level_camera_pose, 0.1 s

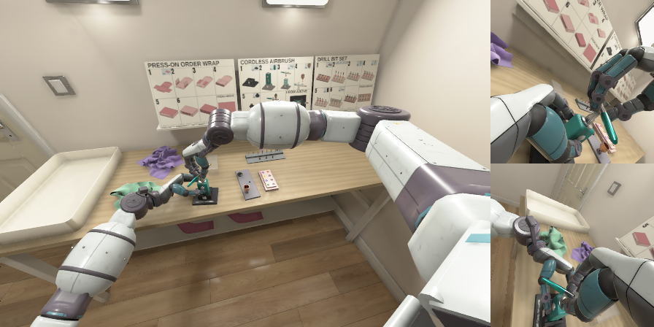R -184 456 484, 1 100 -1, -89 1 45, 12, tips 22 42 153, 30 75 154, 6 74 155. L -192 542 487, 96 26 5, 5 0 -100, 30, tips 21 -33 153, 30 -83 155, 6 -84 154. Camera 611, 0 64 77, 100 0 0
R454614371501600499411501545012t500500500i500500500m500500500 L452636372596526505505500400030t500500500i500500500m500500500

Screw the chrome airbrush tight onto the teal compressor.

R454614371501600499411501545008i500494500m500499500 L452636372596526505505501400015t502473492i499518495m500511497
